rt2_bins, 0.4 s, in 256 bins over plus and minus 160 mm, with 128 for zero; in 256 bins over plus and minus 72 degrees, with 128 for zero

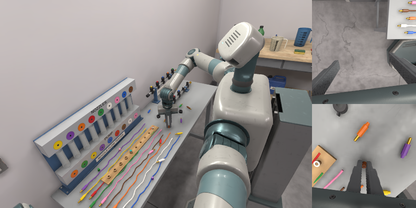R 447 -267 19, 0 0 -100, -90 -43 0, 11. L 397 602 261, 0 0 -100, 0 -100 0, 128. Base. Camera 76 613 876, 38 -73 -57, -91 -40 -9

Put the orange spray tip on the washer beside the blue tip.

0 129 111 158 128 128 128 239 128 128 128 128 128 128 0 128 128 128
